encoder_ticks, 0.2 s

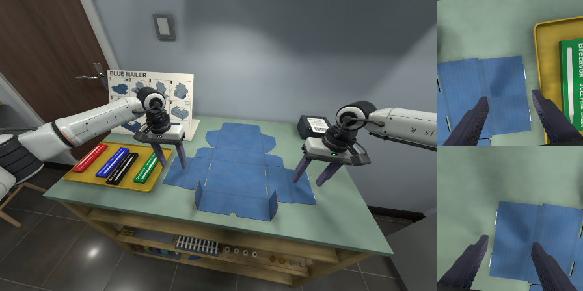R joints 98 40 -112 83 -78 73 -141, 527 -233 861, -1 7 -100, -2 100 7, 70. L joints 72 44 -72 86 -100 93 -139, 518 252 862, -1 -6 -100, -2 100 -6, 70. Torso joints 343. Base. Head 10 42. Camera 153 15 1318, 73 13 -67, 17 -98 0
3166,2502,778,2996,1160,2876,443,70,2869,2549,1231,3028,907,3104,466,70,343,0,0,2048,2161,2527

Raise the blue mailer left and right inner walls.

3162,2501,781,2994,1150,2871,444,70,2867,2548,1229,3028,900,3097,466,70,343,0,0,2048,2161,2527
